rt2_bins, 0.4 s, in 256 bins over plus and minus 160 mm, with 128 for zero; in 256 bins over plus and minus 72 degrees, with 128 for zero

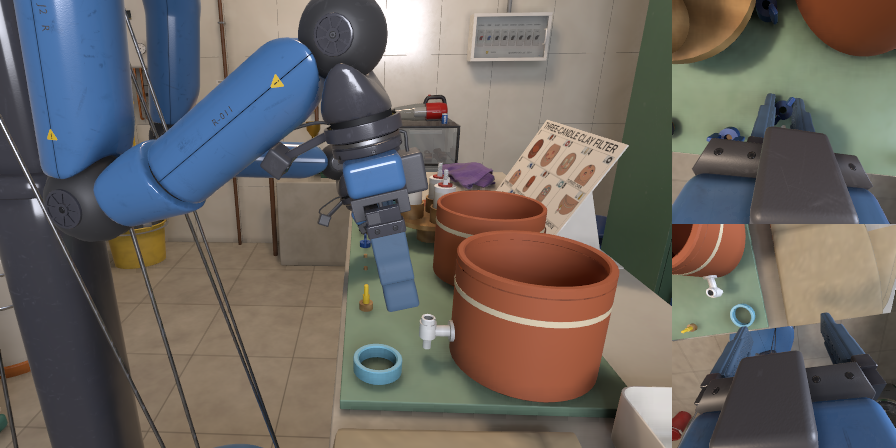R 354 -300 1027, 22 -4 -97, -10 -99 2, 94. L 454 211 836, 50 -7 -87, -14 -99 0, 25. Base. Camera 262 -709 1223, 8 94 -33, 100 -9 -1

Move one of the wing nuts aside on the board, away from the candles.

0 128 128 128 128 128 128 0 128 128 126 128 128 128 125 128 128 128
